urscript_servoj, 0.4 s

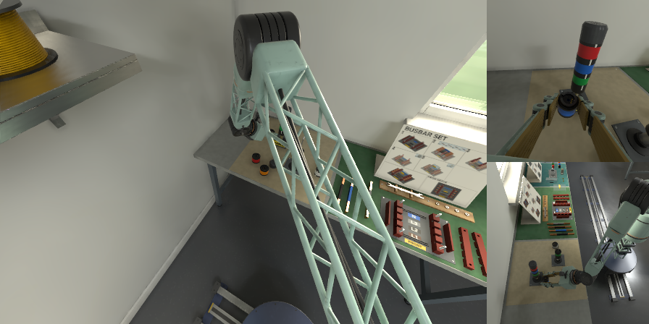R joints -45 64 89 85 -43 -34, 890 527 106, 75 -22 -63, -28 -96 -1, 48. Torso joints 230. Camera 47 247 873, 56 31 -77, 48 -87 0
servoj([-0.7783, 1.1176, 1.5607, 1.4867, -0.7466, -0.6020])
rq_move(186)
set_torso([0.230])

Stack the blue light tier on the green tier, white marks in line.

servoj([-0.6975, 1.0001, 1.8028, 0.9595, -0.6314, -0.3704])
rq_move(197)
